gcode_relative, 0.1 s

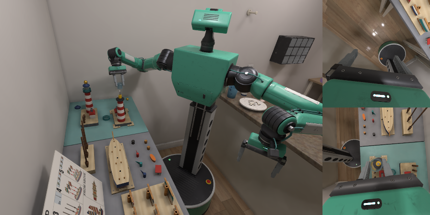R 293 -466 313, 24 43 -87, 88 -48 1, 36. L 443 420 291, 0 0 -100, 0 -100 0, 110. Base. Camera 1039 357 782, -73 -47 -50, -57 82 7

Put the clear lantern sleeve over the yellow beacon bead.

T1 G91 G1 X0.7 Y-0.2 Z-1.9 A0.3 B0.0 C0.0 S32.5
